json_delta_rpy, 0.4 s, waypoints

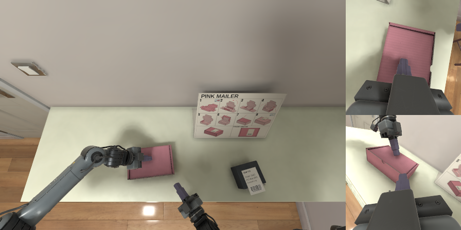R 191 -29 110, 89 39 -24, 46 -75 48, 0. L 346 87 88, -4 -58 -82, -100 8 0, 0. Base. Head -12 68. Camera 216 -12 928, 37 -8 -92, -21 -98 0

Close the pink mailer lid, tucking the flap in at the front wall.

{"right": {"position": {"x": -31.3, "y": -70.6, "z": -0.3}, "rotation": {"roll": -8.9, "pitch": -5.6, "yaw": 2.0}, "grip": 0.30}, "left": {"position": {"x": 2.3, "y": 7.9, "z": 26.0}, "rotation": {"roll": 1.4, "pitch": 2.0, "yaw": 4.7}, "grip": 0.32}, "base": {"forward": 0.0, "left": -0.1, "turn_left": 0.0}}
